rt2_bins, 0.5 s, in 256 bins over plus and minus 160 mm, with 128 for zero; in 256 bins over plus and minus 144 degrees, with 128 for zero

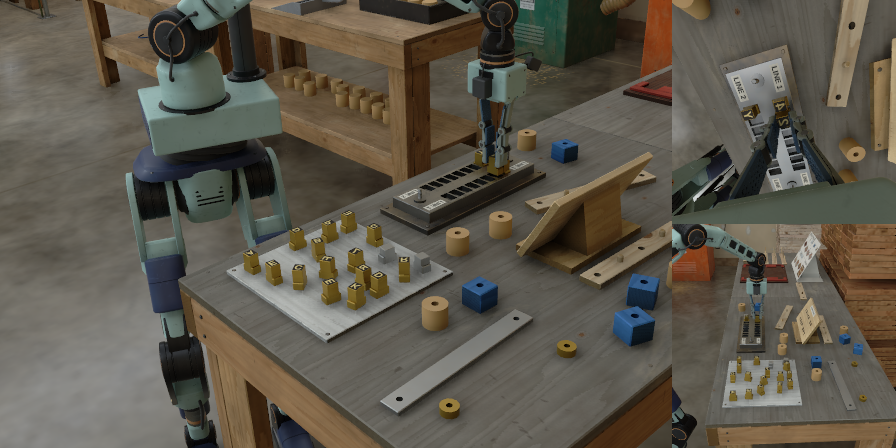R 355 525 72, 0 0 -100, 93 36 0, 19. Base. Camera 1637 -174 704, -85 24 -47, 31 95 -7

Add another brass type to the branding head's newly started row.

0 129 128 120 128 128 128 234 128 128 128
